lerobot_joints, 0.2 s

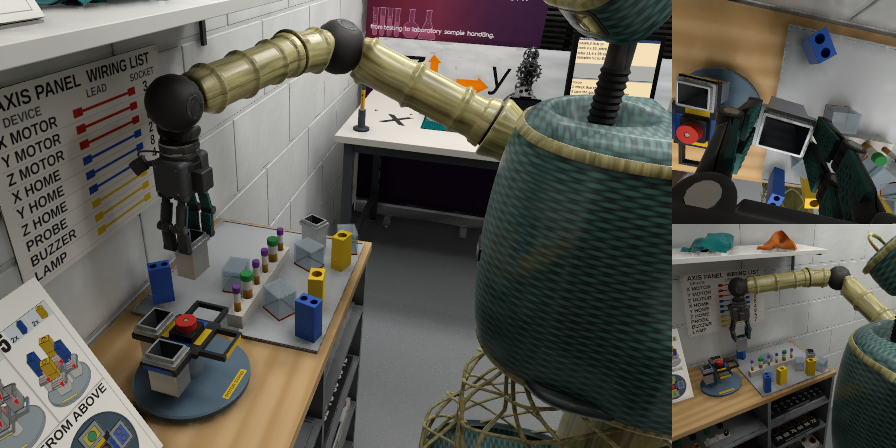R joints 112 8 81 87 -68 -86 83, 701 200 197, 0 0 -100, -12 -99 0, 56. Torso joints 492. Camera 276 907 653, 20 -86 -48, -97 -24 3
{"j1.pos": 112.1, "j2.pos": 7.9, "j3.pos": 81.0, "j4.pos": 86.8, "j5.pos": -68.0, "j6.pos": -86.0, "j7.pos": 83.4, "grip.pos": 50, "t1.pos": 492.5}

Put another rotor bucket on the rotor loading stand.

{"j1.pos": 112.9, "j2.pos": 4.3, "j3.pos": 82.3, "j4.pos": 87.1, "j5.pos": -66.9, "j6.pos": -85.7, "j7.pos": 86.0, "grip.pos": 42, "t1.pos": 492.2}
